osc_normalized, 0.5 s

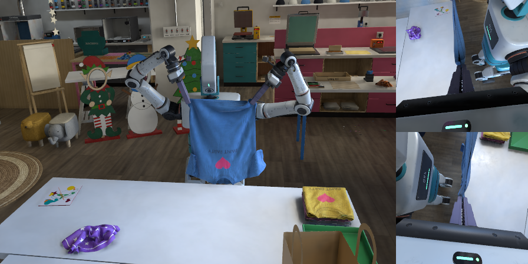R 321 -79 1219, 0 34 -94, 100 1 0, 3. L 320 245 1217, 0 -62 -79, -100 0 0, 3. Base. Camera 2066 273 1725, -92 -16 -35, -16 99 -4

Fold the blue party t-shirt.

[0.002, -0.004, 0.000, 0.000, 0.000, 0.000, 0.91, 0.000, 0.000, 0.000, 0.000, 0.000, 0.000, 0.93, -0.013, 0.000, -0.003]
